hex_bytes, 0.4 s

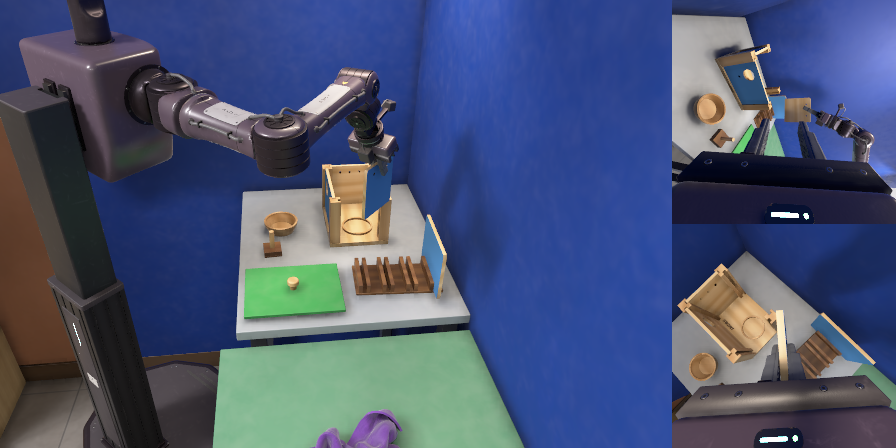R 123 613 1194, 27 88 38, 82 0 -58, 9. L -285 585 1387, 94 29 -14, 25 -94 -25, 40. Base. Camera 1766, 1 55 84, 100 -2 0

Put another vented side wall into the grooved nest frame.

9276208915947FCC7EFFF8047FE801800800800A2B800800800
